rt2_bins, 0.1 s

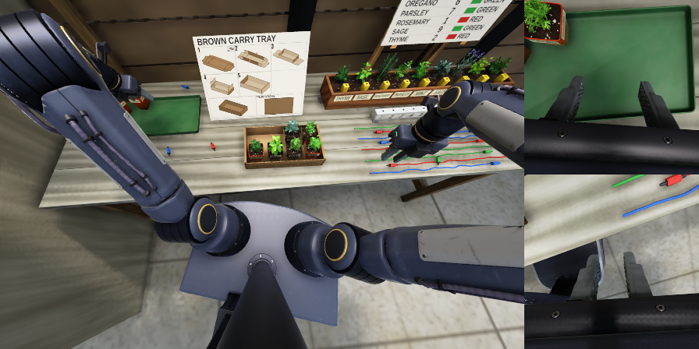R 359 -336 163, 0 0 -100, 0 -100 0, 26. L 460 553 151, 42 4 -91, 11 -99 0, 61. Base. Camera 29 11 642, 38 7 -92, 18 -98 0

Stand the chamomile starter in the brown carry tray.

0 128 128 128 128 128 128 194 127 146 128 127 128 127 113 128 128 128
